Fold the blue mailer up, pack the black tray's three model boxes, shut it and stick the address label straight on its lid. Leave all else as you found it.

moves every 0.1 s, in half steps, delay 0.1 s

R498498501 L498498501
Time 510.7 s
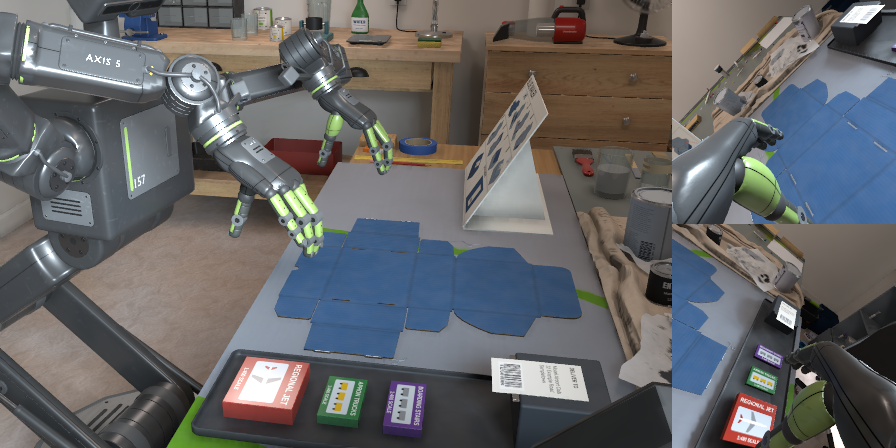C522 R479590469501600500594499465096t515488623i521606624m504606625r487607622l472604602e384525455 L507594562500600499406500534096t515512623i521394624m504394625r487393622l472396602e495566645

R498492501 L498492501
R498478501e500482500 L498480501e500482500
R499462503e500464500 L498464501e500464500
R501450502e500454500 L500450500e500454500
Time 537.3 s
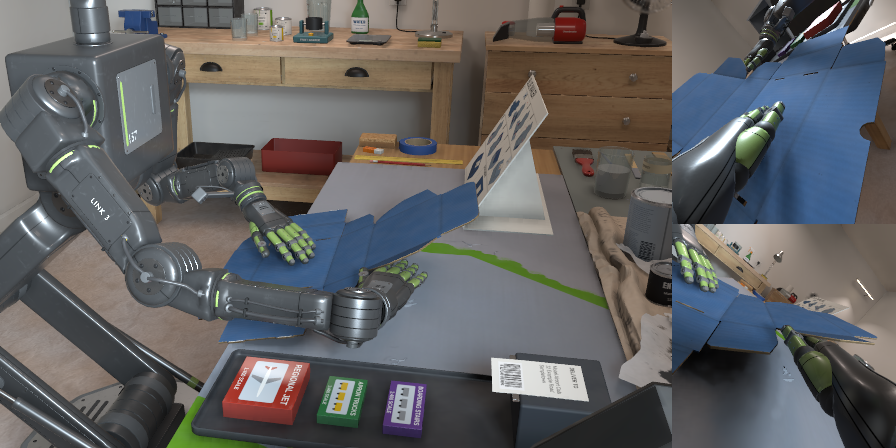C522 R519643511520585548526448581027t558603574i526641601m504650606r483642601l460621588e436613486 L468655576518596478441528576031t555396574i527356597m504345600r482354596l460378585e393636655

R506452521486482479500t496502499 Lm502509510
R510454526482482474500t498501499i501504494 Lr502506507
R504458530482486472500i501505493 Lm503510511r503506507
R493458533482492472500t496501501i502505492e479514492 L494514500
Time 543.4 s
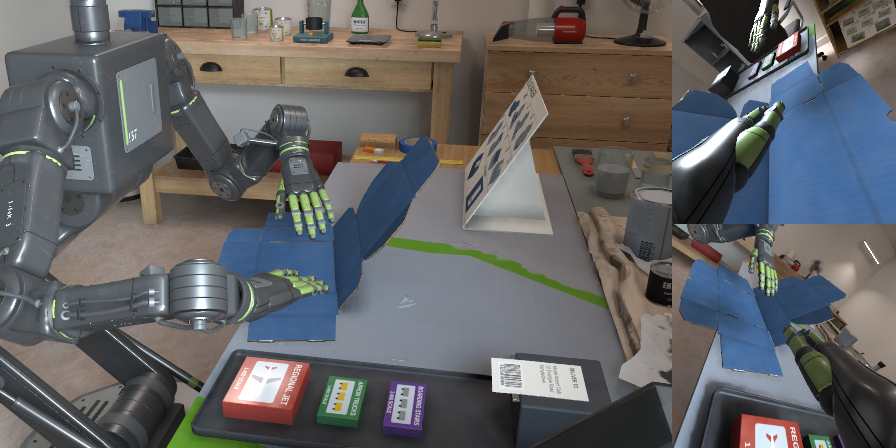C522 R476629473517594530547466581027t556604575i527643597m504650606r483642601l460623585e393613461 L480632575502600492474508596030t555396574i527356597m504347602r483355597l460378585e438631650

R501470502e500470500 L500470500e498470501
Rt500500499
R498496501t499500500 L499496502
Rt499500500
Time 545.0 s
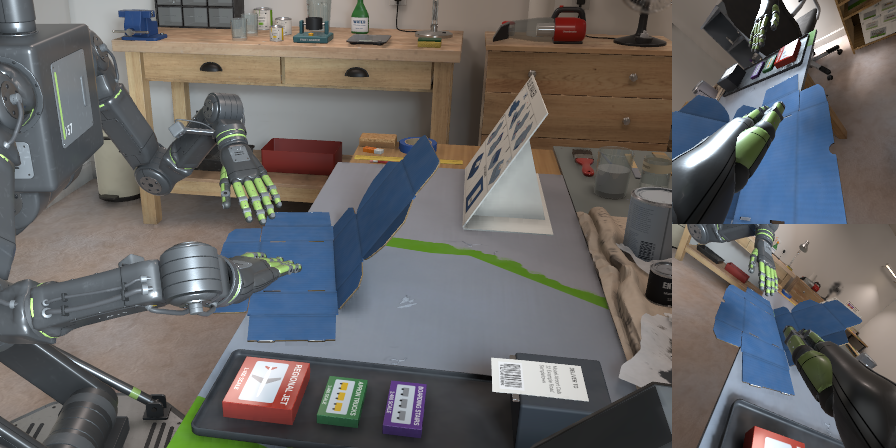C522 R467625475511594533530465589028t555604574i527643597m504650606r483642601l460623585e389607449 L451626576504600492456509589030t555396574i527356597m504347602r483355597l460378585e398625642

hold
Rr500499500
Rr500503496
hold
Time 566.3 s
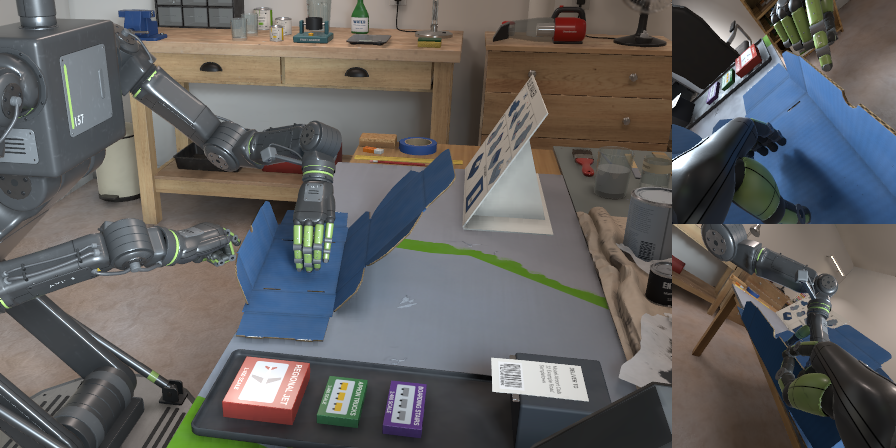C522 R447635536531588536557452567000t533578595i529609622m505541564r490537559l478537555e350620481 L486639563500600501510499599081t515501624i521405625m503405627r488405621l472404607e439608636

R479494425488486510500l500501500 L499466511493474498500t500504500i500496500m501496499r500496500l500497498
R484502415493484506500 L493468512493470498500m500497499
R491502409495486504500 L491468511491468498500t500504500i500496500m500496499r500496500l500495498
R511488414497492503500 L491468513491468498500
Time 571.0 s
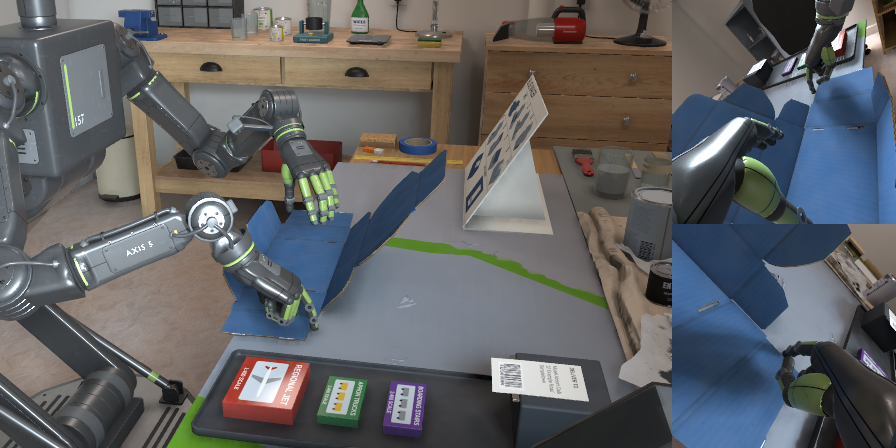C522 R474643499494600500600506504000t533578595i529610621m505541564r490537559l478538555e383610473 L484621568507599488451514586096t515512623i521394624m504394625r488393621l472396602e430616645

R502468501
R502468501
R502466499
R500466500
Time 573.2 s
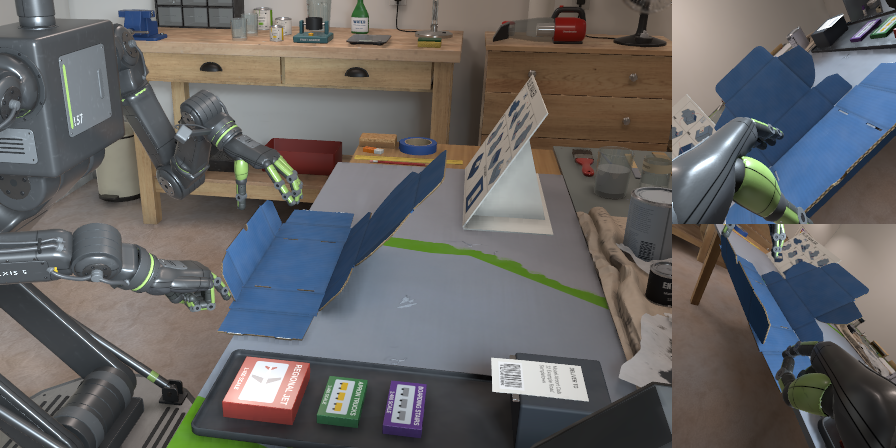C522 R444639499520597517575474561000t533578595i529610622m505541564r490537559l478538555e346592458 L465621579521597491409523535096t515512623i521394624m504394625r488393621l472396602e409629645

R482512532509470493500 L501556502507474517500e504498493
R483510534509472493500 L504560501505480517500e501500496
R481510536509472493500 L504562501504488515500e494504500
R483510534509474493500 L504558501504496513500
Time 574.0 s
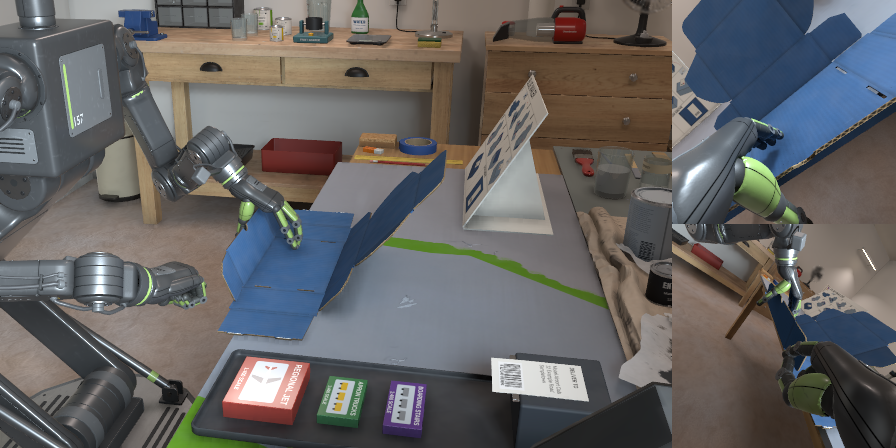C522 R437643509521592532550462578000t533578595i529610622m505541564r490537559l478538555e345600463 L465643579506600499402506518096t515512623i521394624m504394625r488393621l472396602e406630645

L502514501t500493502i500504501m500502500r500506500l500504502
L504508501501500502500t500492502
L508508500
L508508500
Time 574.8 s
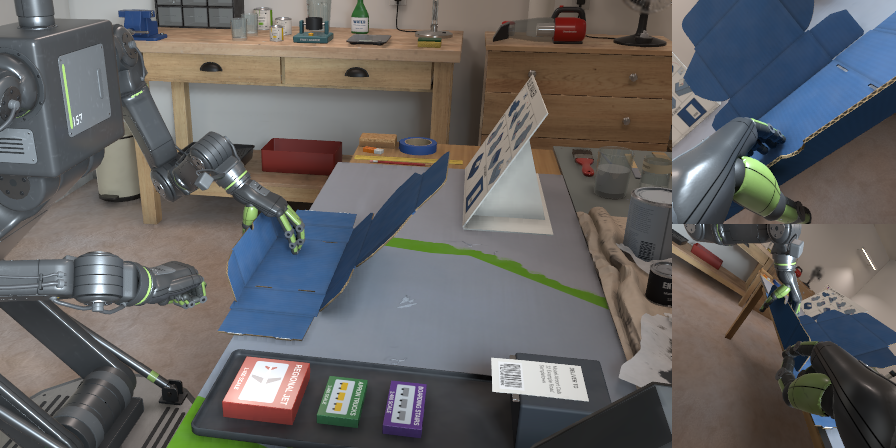C522 R437643509521592532550462578000t533578595i529610622m505541564r490537559l478538555e345600463 L467644579507600499402507518085t515501626i521402626m504400624r488403621l472403606e405630645

L508508500l500502501
L509510502t500498500i500502500m501501501
L509510502t500497500i500502500m501502501r500502500l500502501
L508510500i500503500r500503500l500503501
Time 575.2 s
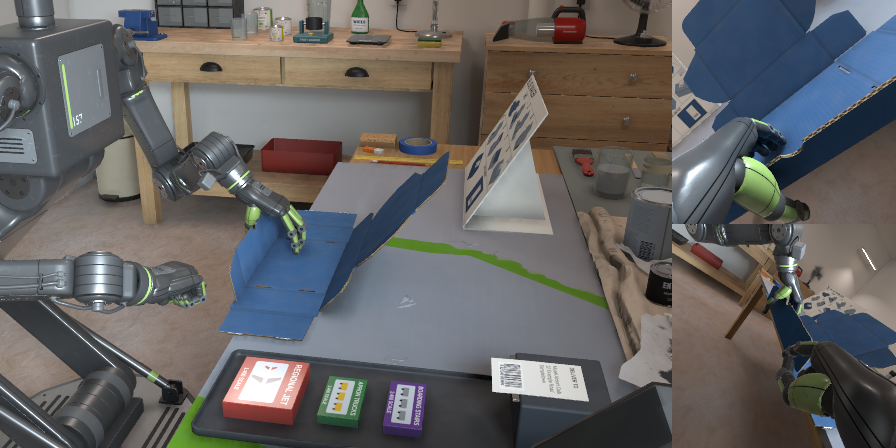C522 R437643509521592532550462578000t533578595i529610622m505541564r490537559l478538555e345600463 L468644579508600499402508518077t515497626i521405626m504405625r488406621l472405607e406630645

L508510500t500497500m500500501
L508512500t500498500i500502500m500500501r500503500l500502501
Lt500497500i500502500m500500501l500502501
Lr500503500
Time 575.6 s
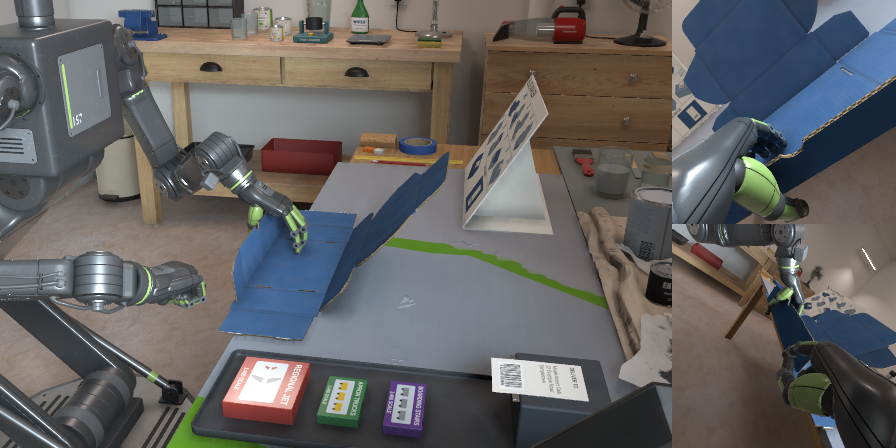C522 R437643509521592532550462578000t533578595i529610622m505541564r490537559l478538555e345600463 L470644578508600499402508518069t516494626i521410626m504410625r488410621l472408608e407630644

Li500501500m500499501l500502501
Lt500498500i500502500m500499501r500502500l500502500
L501512502
Lm501499501r500501500
R502500501 Lt500498500i500502500m501500501r500501500
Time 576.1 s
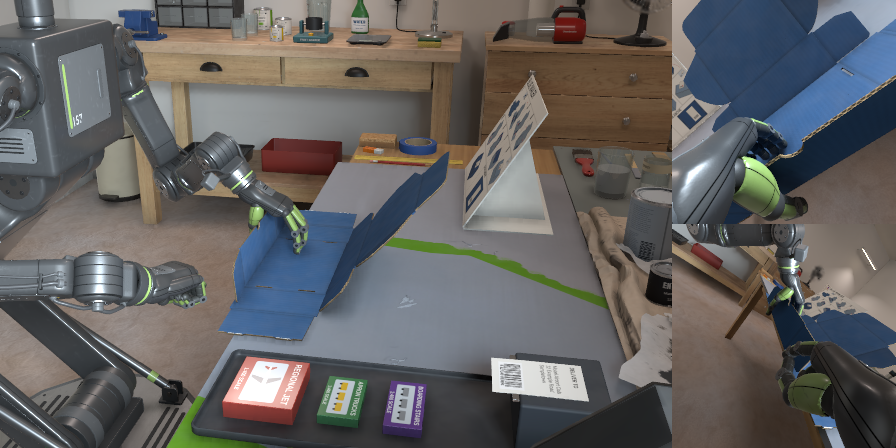C522 R437643509521592532550462578000t533578595i529610622m505541564r490537559l478538555e345600463 L470644578508600499402508518066t516492626i521411626m504411625r488413621l472412609e407630644

R504502501 Lt500498499r500502500l500501500
Li500503500
Lt500498499i500504499m500501500r500502500l500502500
Lt500496500i500506500m500503501r500504500l500504500
Lt500496500i500506500m500504501r500504500l500504500
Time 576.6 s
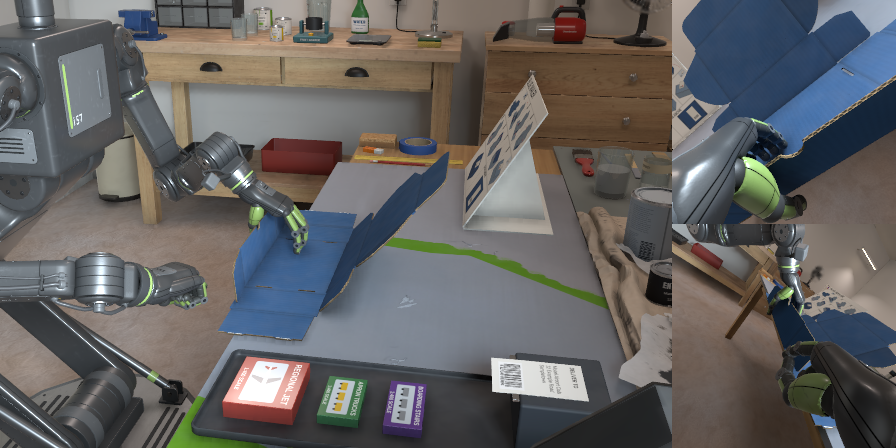C522 R438643509521592532550462578000t533578595i529610622m505541564r490537559l478538555e345601463 L470644578508600499402508518062t516489625i521412625m504412625r488415621l472413609e407629644

R513500515501498502500 Lt500496499i500506500m500505500r500504500l500504500
R532502541499494502500 Lt500496499i500506500m500505500r500503500
R550502538498494501500 Li500506500m500506500r500503500l500502500
R560500506 Li500506500r500503500l500502500
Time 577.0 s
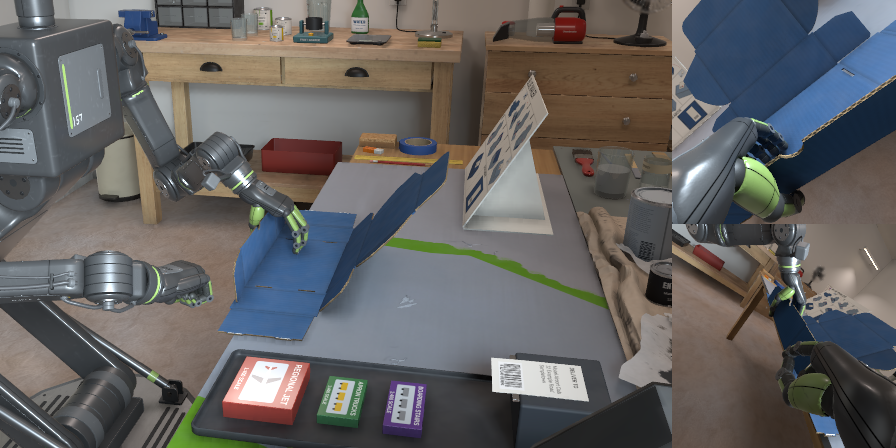C522 R441644513520593532549462579000t533578595i529610622m505541564r490537559l478538555e349603464 L470644578508600499402508518055t516484624i521414625m504413625r488420621l472418609e407629644

R562498485 Ll500503500
R563498487 Lt499501500
R565500501 Lt499502500i500504500
R565500517 Lr500501500
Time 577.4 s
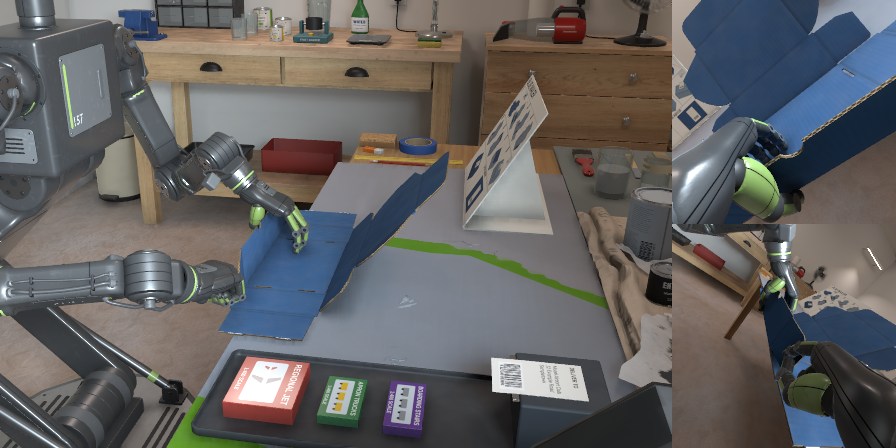C522 R455644512519593532548463580000t533578595i530609622m505541564r490537559l478538555e366609468 L470644578508600499402508518054t515484624i521415625m503414625r488422621l472421609e407629644

R556502536 Lt500502500
R545508550i499502499 L495512504
R529512558i499502499
R514514565 Lt500501500
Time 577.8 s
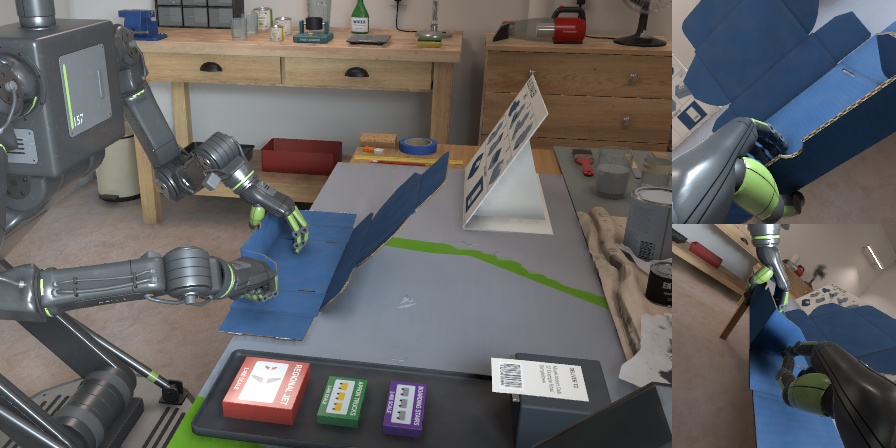C522 R466645519519593532548463580000t533578595i529609622m505541564r490537559l478538555e374612472 L471644578508600499402508518056t515486624i521415625m503414625r488423621l472421609e407629644

R497512563 Li500503500
R485510556 Lt500501501
R478510546
R475506536
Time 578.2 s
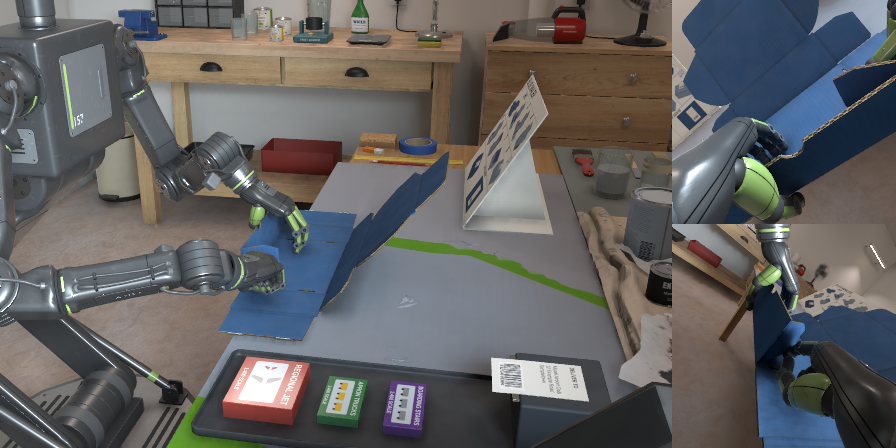C522 R466648532519593532548463580000t533578595i528610621m505541564r490537559l478538555e376615477 L471644578508600499402508518057t515487624i521415625m504414625r488423621l472421609e407629644

R480502524
hold
hold
Ri501500500
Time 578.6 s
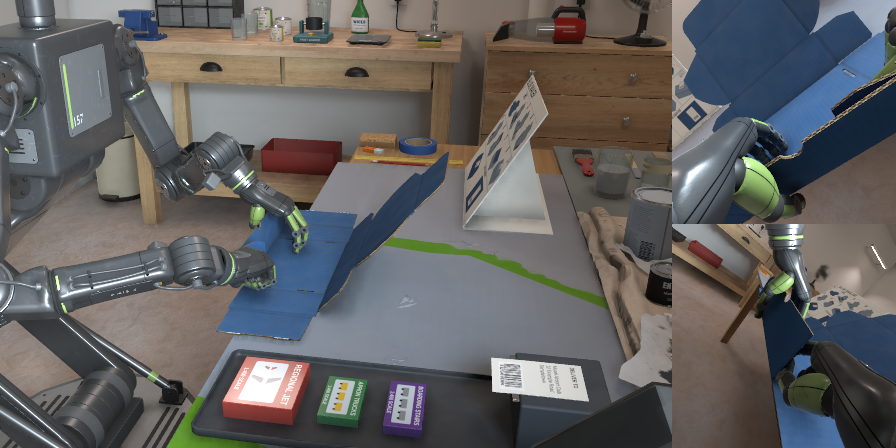C522 R463649537519593532548463579000t532578595i528610621m505541564r490537559l478538555e374617477 L470644578508600499402508518057t515488625i521416625m503414625r488423621l472421609e407629644

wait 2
Rt501500500
hold
R508498492
R523496471t502501500
R530496450i500499500
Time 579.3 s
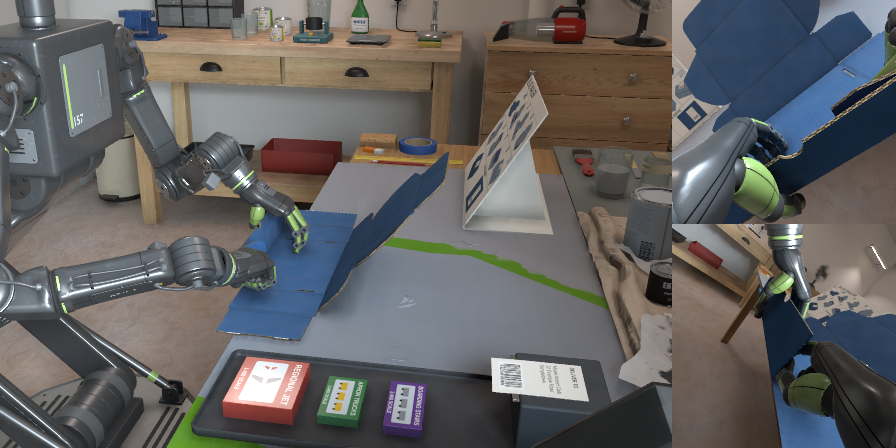C522 R463649536519593532548463579000t532578594i529610621m505541564r490537559l478538555e374617477 L470644578508600499402508518057t515487625i521415625m503414625r488423621l472421609e407629644

R523494440t500500499
R509492437t499500500
R497490437
R501488435
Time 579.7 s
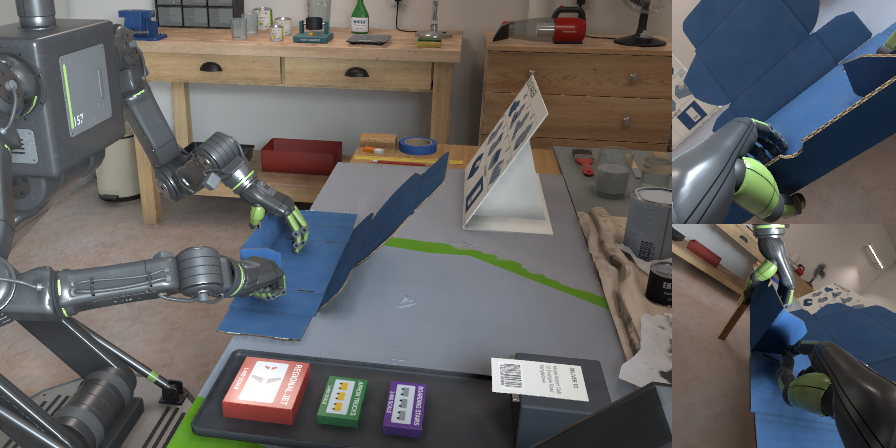C522 R467648524519593532548463579000t533578594i529609621m505541564r490537559l478538555e376614475 L470644578508600499402508518057t515487625i521416625m504415625r488423621l472421609e407629644

R518488437
R524488452
R512494478
hold
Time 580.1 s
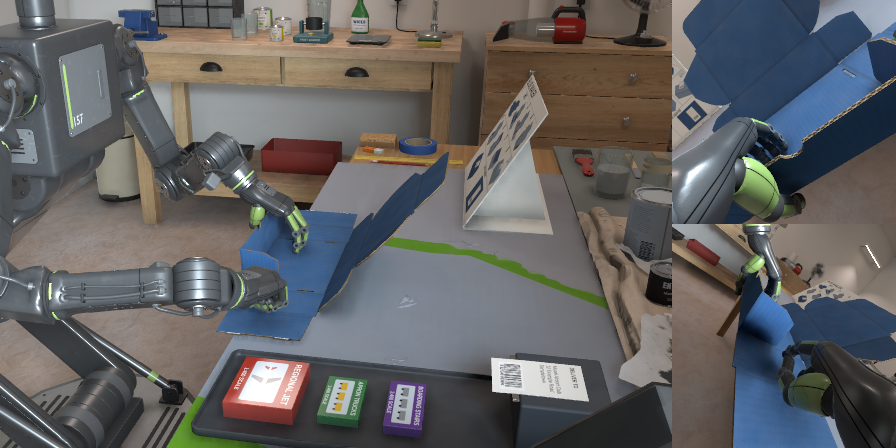C522 R470646511519593532548462579000t533578595i529609621m505541564r490537559l478538555e378611472 L470644578508600499402508518057t515487625i521416625m503415625r488423621l472421609e407629644

R501498502
hold
hold
hold
R499498502
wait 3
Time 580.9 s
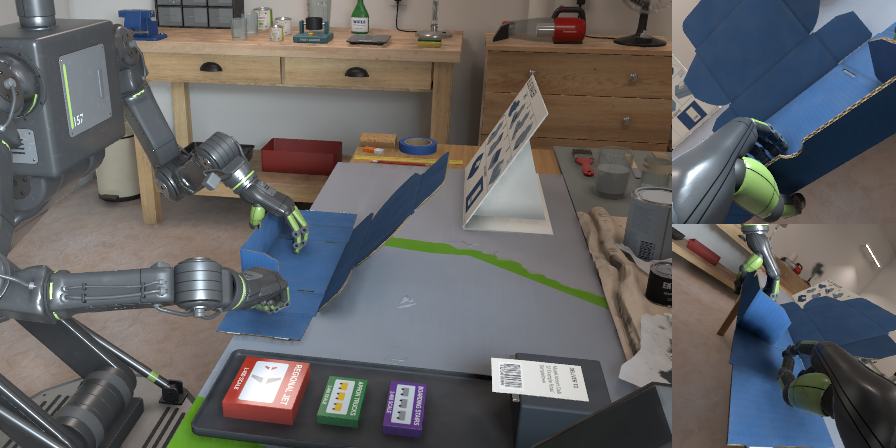C522 R470646510519593532548463580000t533578595i529609621m505541564r490537559l478538555e378611472 L470644578508600499402508518057t515487625i521416625m503415625r488423621l472421609e407629644

R533496478500502500500
R566496454500506500500
R579494449500508500500
R580494451500510500500
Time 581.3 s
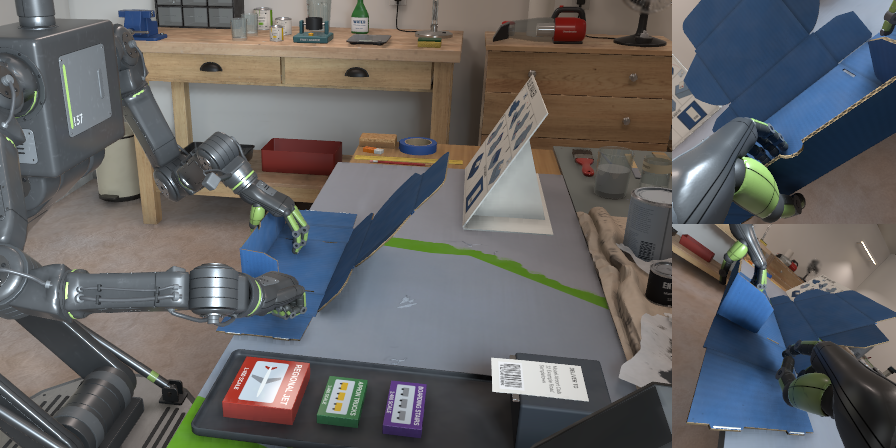C522 R479645504520593532550462578000t533578595i529609621m505541564r490537559l478538555e384610473 L470644578508600499402508518057t515487625i521416625m503415624r488423621l472421609e407629644

R580494459499514498500
R579496472498518499500
R574496492498520501500
R564496513498520501500
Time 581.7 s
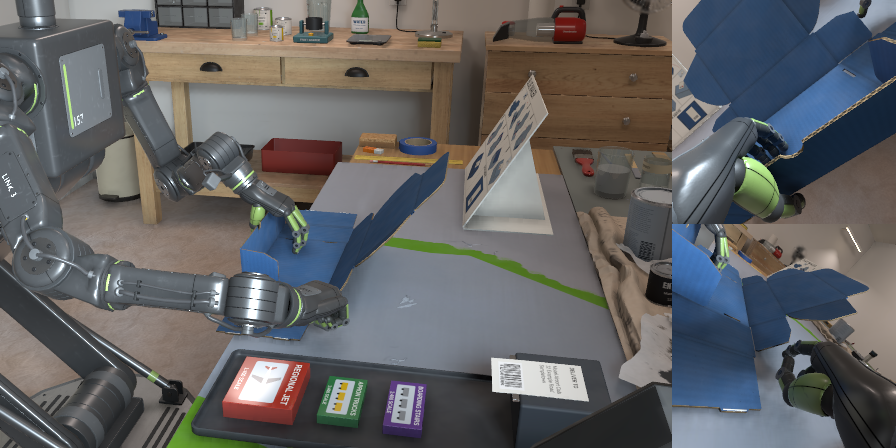C522 R498645496524593529559462571000t533578595i529609621m505541564r490537559l478538555e403604480 L471644578508600499402508518057t515487625i521416625m503415624r488423621l472421609e407629644

R539498541498514499500
R512498557500504500500e496512509
R478500539504488505500e493504498
R456500512507476509500e500492492
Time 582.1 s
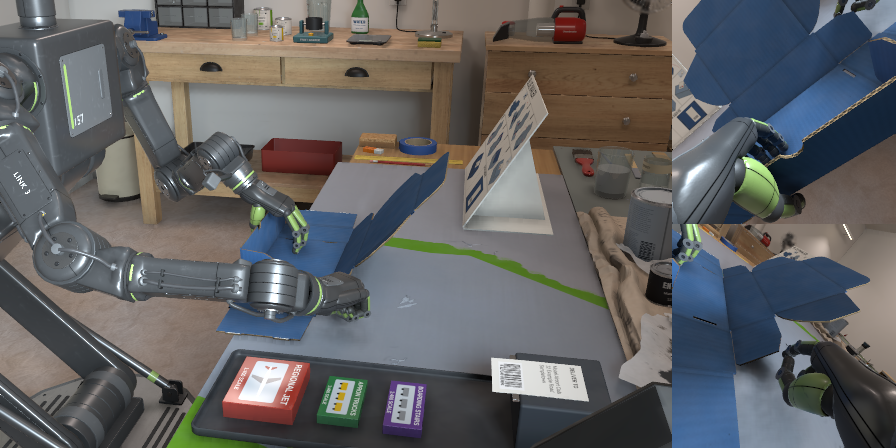C522 R503645504524593529563463568000t533578595i529609621m505541564r490537559l478538555e405605483 L471644578508600498402508518057t515487625i521416625m503415624r488423621l472421609e407629644

R448500498509470510500e506488492
R446500499510470512500
R440500508507478509500i500499501
R438498522503488503500
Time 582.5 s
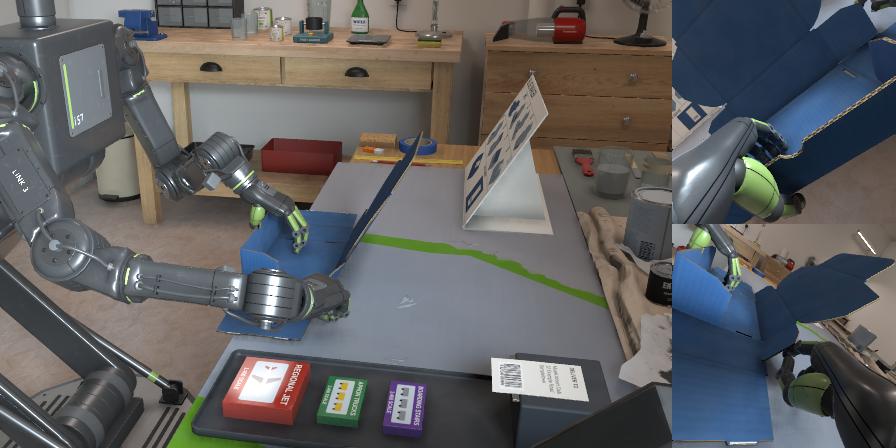C522 R490645505509592538550462578000t533578595i528609621m505541564r490537559l478538555e404604480 L471644578508600499402508518056t515487625i521416625m503415624r488423621l472421609e407629644

R436500537497498497500
R443500547493504490500i501500500
R457502560492506486500i501501500
R473502568492506486500
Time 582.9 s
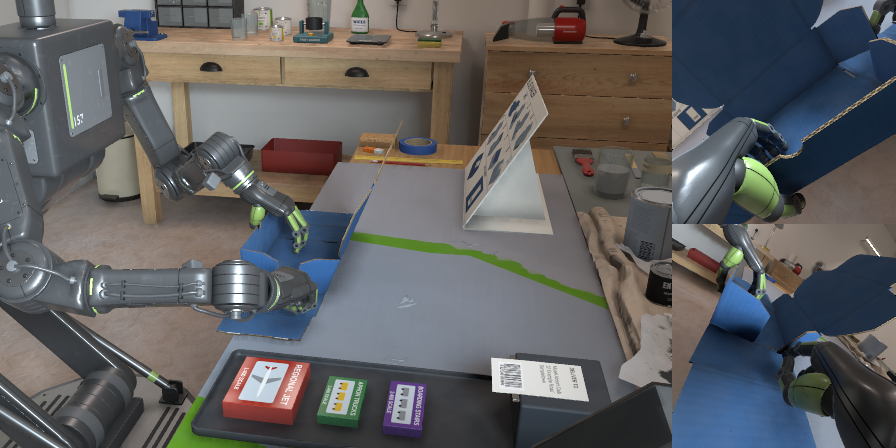C522 R479646512514593535548463579000t533578595i528609622m505541564r490537559l478538555e391609476 L471644578508600499402508518057t515487625i521416625m503415625r488423621l472421609e407629644

R495504570i501502499
R513508567i501502499
R528510556
R537510544
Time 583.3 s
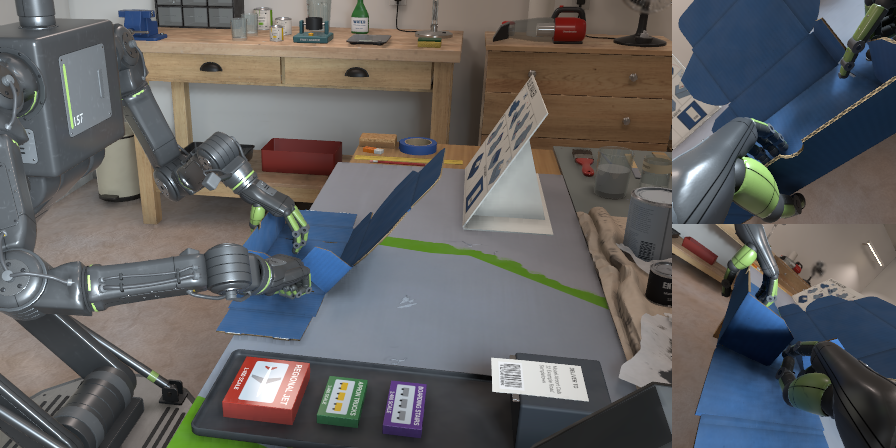C522 R479647527519593532548463579000t533578595i529610621m505541564r490537559l478538555e387614479 L470644578508600499402508518057t515487625i521416625m503415625r488423621l472421609e407629644

R537506529i500499500
R533504520499500498500
R520502511
Ri499499501m501500502
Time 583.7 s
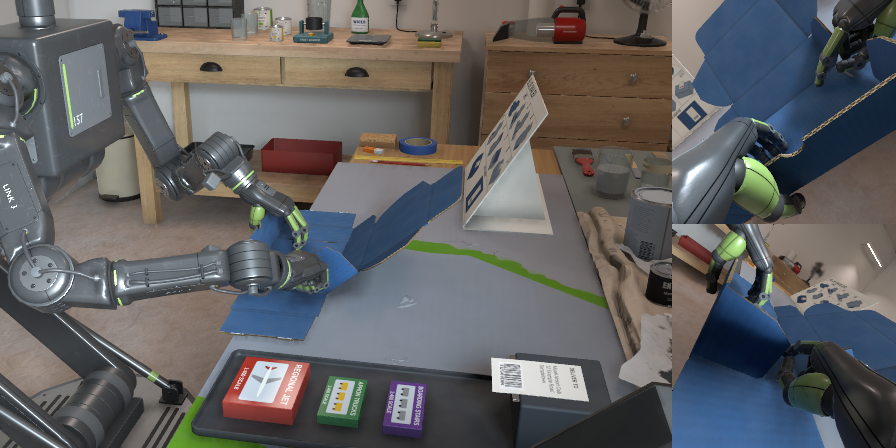C522 R486648532520592532548462579000t533578595i530611621m505540562r490537559l478538555e394614485 L470644578508600499402508518057t515487625i521415625m503415625r488423621l472421609e407629644

hold
Ri498498501m500501503
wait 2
Ri499498501
R498504499m500502503
R480504487i499497501m500502504
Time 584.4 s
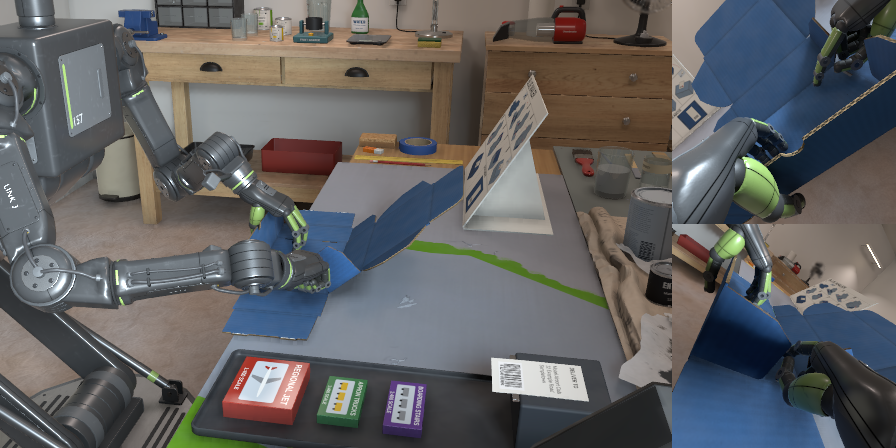C522 R486648532521592532548462579000t533578595i529611621m505539563r490537559l478538555e394614485 L470644578508600499402508518057t515487625i521415625m503415624r488423621l472421609e407629644

R459502474
R453498459
R461494449i500501500m500501501
R473490441m500500499
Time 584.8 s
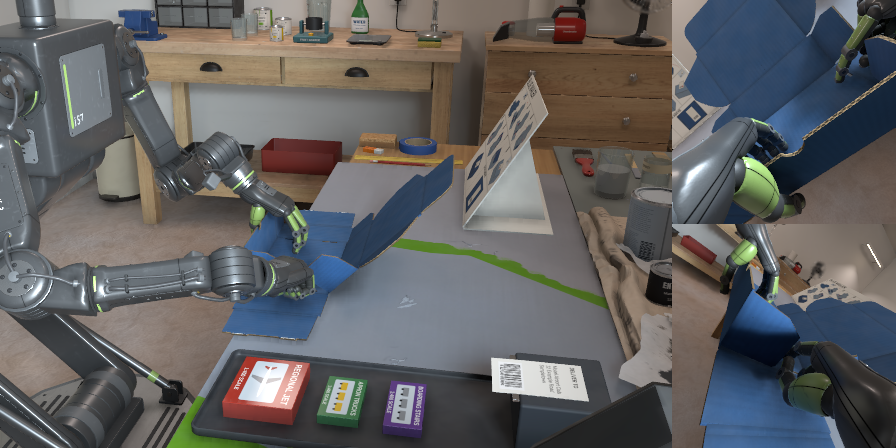C522 R479648525520593532548462579000t533578595i528608622m505541566r490537559l478538555e388615481 L470644578508600499402508518056t515487625i521416625m503416624r488423621l472421609e407629644

R479488439i501501499m500499498
R468488445
R457488456e459482466
R468492476i500501500m500500499
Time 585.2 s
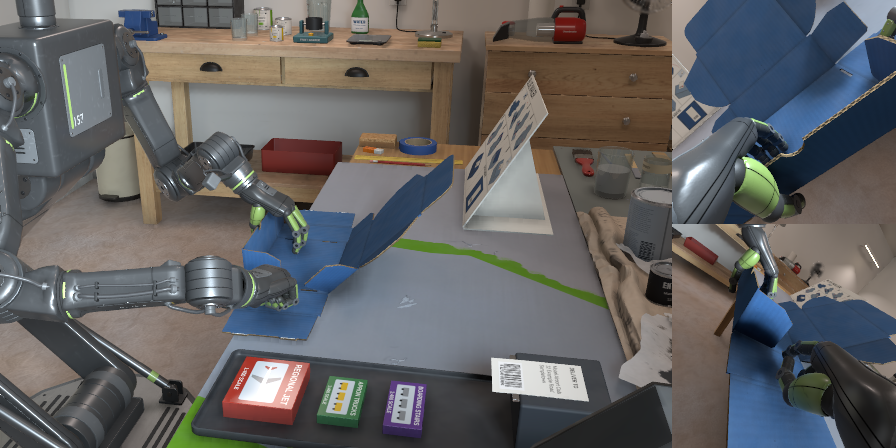C522 R471646512520593532548462579000t533578595i529609621m505540564r490537559l478538555e378611472 L470644578508600499402508518056t515487625i521416625m503416624r488423621l472421609e407629644

hold
hold
hold
R477502498507512496500
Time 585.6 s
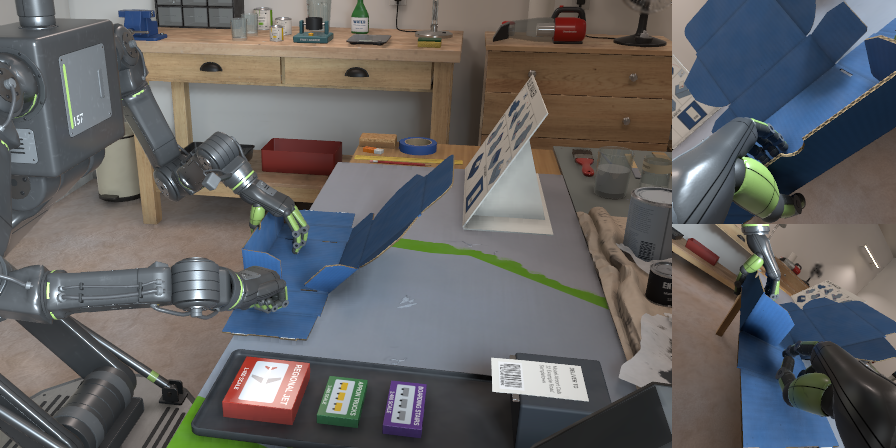C522 R469646511520593532548462579000t533578595i529610621m505541564r490537559l478538555e377610471 L470644578508600499402508518056t515487625i521416625m503416624r488423621l472421609e407629644

R451506497516524489500
R439508498518530484500
R440508502518530484500
R438512507518528484500
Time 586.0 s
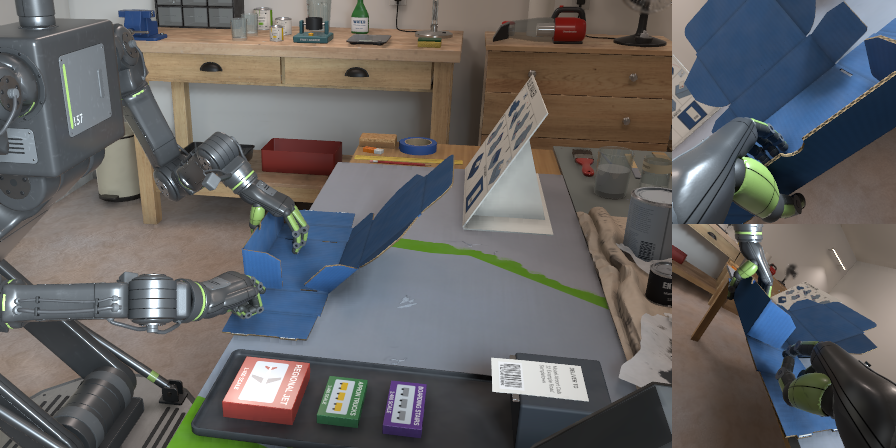C522 R458647510536586538558448563000t533578595i529610621m505541564r490537559l478538555e356613473 L470644578508600499402508518057t515487625i521416625m503415624r488423621l472421609e407629644

R434516510517524481500
R429520512519522478500
R429524514520522476500
R444540514520520476500
